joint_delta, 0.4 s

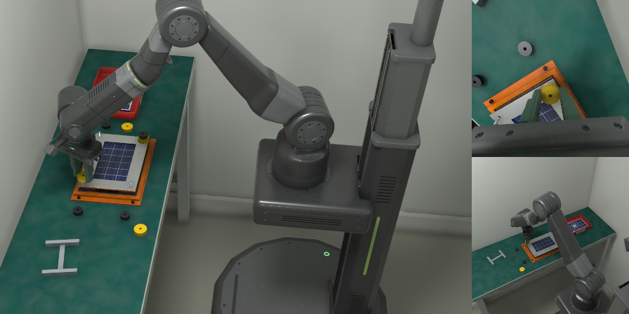R joints -15 51 78 0 51 -48, 611 81 60, 0 0 -100, 89 -45 0, 29. Torso joints 410. Base. Camera 167 1401 1376, 3 -74 -68, -100 -8 4

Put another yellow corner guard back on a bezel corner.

R500510503500487499495
